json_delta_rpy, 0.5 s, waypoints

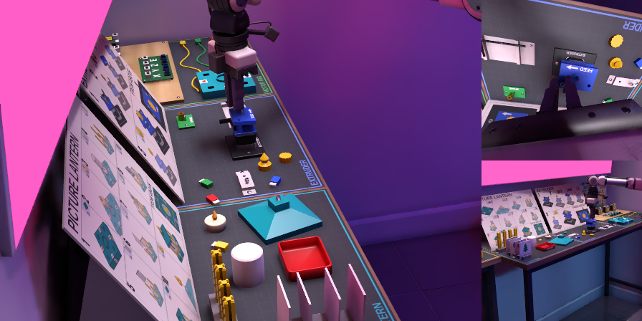R 744 24 90, 1 0 -100, -57 82 0, 13. Camera 614 1486 763, 8 -87 -48, -100 -5 -7

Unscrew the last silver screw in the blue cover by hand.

{"arm": {"position": {"x": 0.0, "y": 0.3, "z": 0.0}, "rotation": {"roll": -0.1, "pitch": 0.1, "yaw": -24.2}}}
